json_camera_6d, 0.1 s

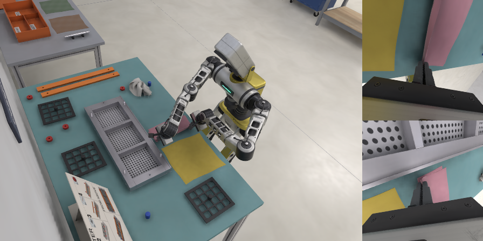R -125 102 1593, -35 27 90, -43 -90 10, 3. L 66 28 1689, -35 27 90, -42 -90 11, 3. Base. Camera 1267, 9 -68 -73
{"right": {"position": [-0.125, 0.102, 1.593], "rotation": [-0.835, 0.347, -0.427, -0.426, -0.899, 0.102], "gripper": 0.003}, "left": {"position": [0.066, 0.028, 1.689], "rotation": [-0.836, 0.340, -0.431, -0.422, -0.901, 0.107], "gripper": 0.003}, "base": [0.000, 0.000, 0.000]}

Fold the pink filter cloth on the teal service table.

{"right": {"position": [-0.126, 0.102, 1.594], "rotation": [-0.835, 0.346, -0.429, -0.424, -0.900, 0.101], "gripper": 0.003}, "left": {"position": [0.066, 0.028, 1.689], "rotation": [-0.837, 0.339, -0.430, -0.421, -0.901, 0.109], "gripper": 0.003}, "base": [0.000, 0.000, 0.000]}
